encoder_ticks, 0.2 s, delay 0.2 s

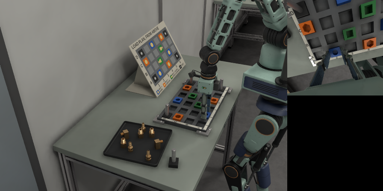R joints -72 30 -6 129 9 21 43, 177 330 45, 0 -1 -100, 27 -96 1, 41. Torso joints 432. Base. Camera -430 1372 871, 59 -62 -53, -74 -67 -4
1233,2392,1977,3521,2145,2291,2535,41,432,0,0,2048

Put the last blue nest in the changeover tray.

1233,2392,1976,3521,2145,2291,2535,56,432,0,0,2048
